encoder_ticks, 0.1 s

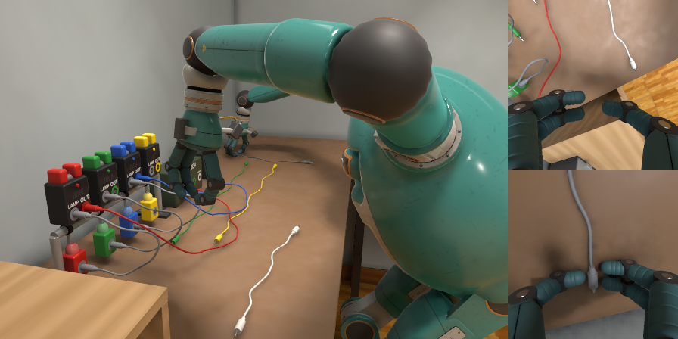R joints 92 95 -85 61 109 -60 -75, 540 -648 1, 19 -8 -98, 48 88 2, 18, tips 0 -18 130, 12 17 130, -12 18 131. L joints 139 99 -93 122 102 -91 7, 448 330 181, 12 10 -99, -73 69 -2, 19, tips 0 19 130, 12 -18 131, -12 -18 131. Torso joints 346. Base. Camera 279 916 414, 11 -95 -29, -99 -12 0
3090,3127,1084,2744,3286,1364,1192,18,0,-18,130,12,17,130,-12,18,131,3627,3180,990,3433,3212,1010,2125,19,0,19,130,12,-18,131,-12,-18,131,346,0,0,2048

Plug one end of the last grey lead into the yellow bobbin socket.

3088,3126,1083,2743,3286,1366,1189,14,0,-14,130,12,14,131,-12,14,131,3628,3179,990,3433,3212,1010,2126,20,0,19,130,12,-17,131,-12,-18,131,346,0,0,2048
